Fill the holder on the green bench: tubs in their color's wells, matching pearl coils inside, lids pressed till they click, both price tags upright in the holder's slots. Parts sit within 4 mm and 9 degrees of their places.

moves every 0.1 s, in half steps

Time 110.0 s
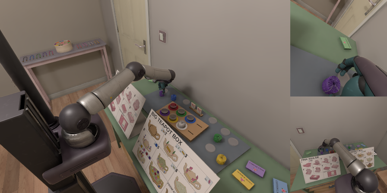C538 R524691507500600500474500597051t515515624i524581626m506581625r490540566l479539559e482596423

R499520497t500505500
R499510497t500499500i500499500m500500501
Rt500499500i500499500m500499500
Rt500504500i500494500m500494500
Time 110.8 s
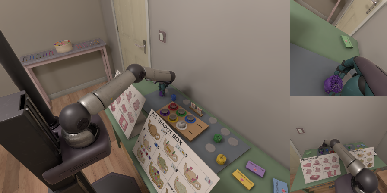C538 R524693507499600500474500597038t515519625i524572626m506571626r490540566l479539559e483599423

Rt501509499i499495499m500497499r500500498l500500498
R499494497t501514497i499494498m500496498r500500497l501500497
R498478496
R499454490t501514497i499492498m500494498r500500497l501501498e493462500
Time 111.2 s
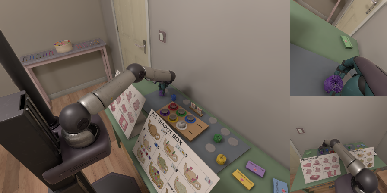C538 R524692506499600500474500597036t515521624i524572625m506571625r490540563l479539557e483599423

R500422472501498498500i499491499r500500497l500500498e491420492
R500404447500496500500l500500498e493394480
R501406413500494500500r500500497l500500498e502374457
R502424384500494500500e509378443
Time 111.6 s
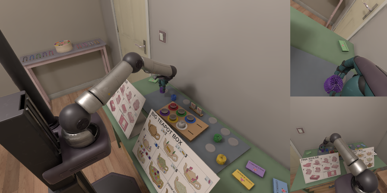C538 R524678498500600500472500596035t515521624i524572626m507571625r490540560l479540554e482583420

R502450363500492500500r500501497l500501498e514392435
R503470354500492500500e517410429
R503488350499492502500e522428430
R503498350499492502500r499501498l500501499e525442429
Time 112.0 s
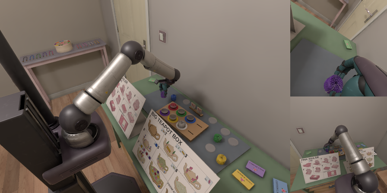C538 R525673474500600500468500595035t515521624i524572626m507571625r490541557l479541552e484566409

R504508352e524456433
R502514363500494500500e524468438
R501522394e523486456
R500526428500496500500
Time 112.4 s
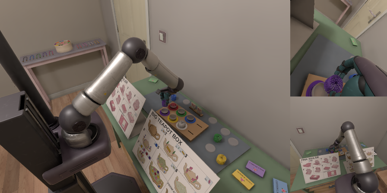C538 R525676454500600500465500594035t515521624i524572626m507571625r490542556l478542551e488559398

R499520462
R499512481499498502500
hold
hold
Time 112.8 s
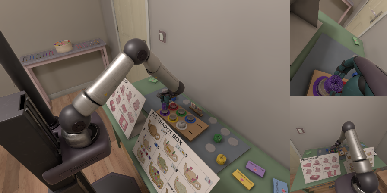C538 R525678451500600500465500594035t515521624i524572626m507571625r490542556l478542551e489560396

hold
hold
R498504499499500502500
R498508499498500503500
R497512498
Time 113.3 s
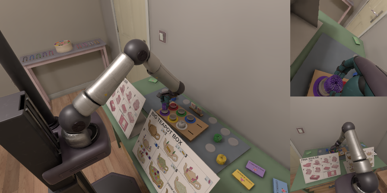C538 R525679451498600499465500594035t515521624i524572626m507571625r490542556l478542551e490560397

R497510498
R498508496
R499508497
R499512497
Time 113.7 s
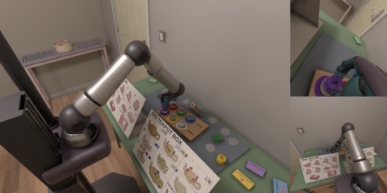C538 R525681451498600499465500593035t515521624i524572626m507571625r490542556l478542551e490562397

R499520497
R501524498
R501526498
R498524499
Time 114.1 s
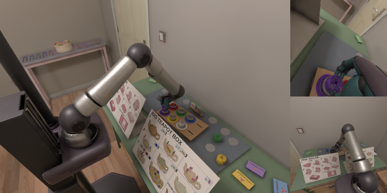C538 R525685451498600499465500593035t515521624i524572626m507571625r490542556l478542551e492564397

R498518499t501510498i499493498m499496499r500501500
Rt500503500i500498500m500498500
R499504497t500499500i500501500m500501500r500499500
Rt500497500i500504500m501504500r500499500
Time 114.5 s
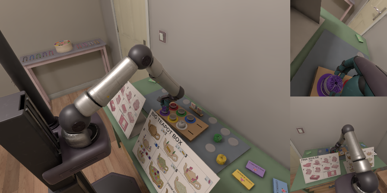C538 R525687451498600499465500593038t515519624i524573626m506572625r490542556l478542551e493566398

Rt500496500i500505500m500506500
Rt500493500i500508500m500509501r500499504l500499501
Rt500496500i500505500l501498505
Rm500503500r500499507
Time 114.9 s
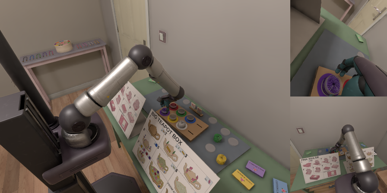C538 R525687451498600499465500594052t515514624i524580626m507580626r490540560l479540554e493566398

R498496499l500499503
R501482503500502500500r500500504l500500502
R506468513500504500500t500498500i500502500m500502500l500500502
R522460542501510498500r500500502
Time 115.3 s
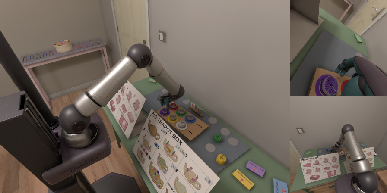C538 R525684452498600499466500594053t515513624i524581626m507581625r490540565l478539558e492565398

R538464575501514498500l500500502e483516538
R553474604501520498500
R559484619501524498500
R560494624501526498500l501500501
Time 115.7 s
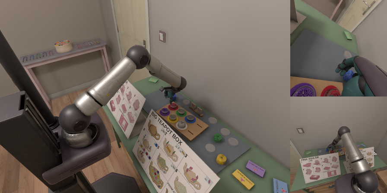C538 R534680468498600499476500597055t515512624i524582626m507582625r490540566l478539559e490569404

R559502622502528497500
R558514616502526497500
R553524604502522497500
R539534577501516498500
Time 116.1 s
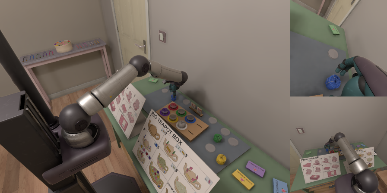C538 R544683487499600500490500600055t515512624i524582626m507582625r490540566l479539560e490584413

R523536548501512498500
R510526519
R504512505
hold
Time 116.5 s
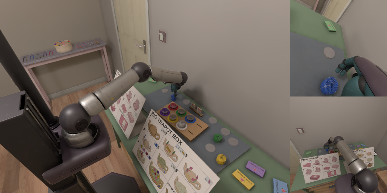C538 R546687492500600500494500600055t515512624i524582626m507582625r490540566l479539560e490594416

hold
R499500497
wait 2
R500512496
R500526496t500503500i500497500m500497500
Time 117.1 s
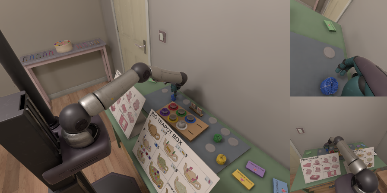C538 R546688492500600500494500600055t515512624i524582626m507582625r490540566l479539560e490594416

R500534496t501505500i500498500m500498500l500500499
R501532498t500503500i500497500m500497500l500499500
R501520498t500505500i500498500m500497500r500500499l500500499
Rt500499500m500499500r500501500l500500501
